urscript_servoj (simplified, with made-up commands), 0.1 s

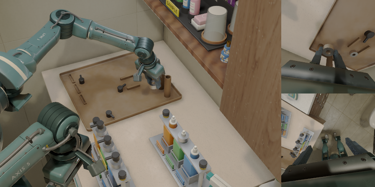R joints 119 15 -92 87 118 -97 74, 417 -9 353, 0 0 -100, 0 -100 0, 110. L joints 74 95 -90 84 79 -67 -117, 340 671 88, 9 25 -96, -94 34 0, 36. Torso joints 463. Base. Camera 750 -380 1063, -30 67 -67, 92 39 -2
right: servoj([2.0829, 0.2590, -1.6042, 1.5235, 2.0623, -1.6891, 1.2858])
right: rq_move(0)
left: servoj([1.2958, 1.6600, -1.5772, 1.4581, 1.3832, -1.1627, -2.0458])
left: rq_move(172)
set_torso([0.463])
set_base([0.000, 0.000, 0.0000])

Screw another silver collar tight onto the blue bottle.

left: servoj([1.3275, 1.5844, -1.5039, 1.5179, 1.3296, -1.2982, -1.9120])
left: rq_move(195)
set_base([0.000, 0.000, -0.0002])
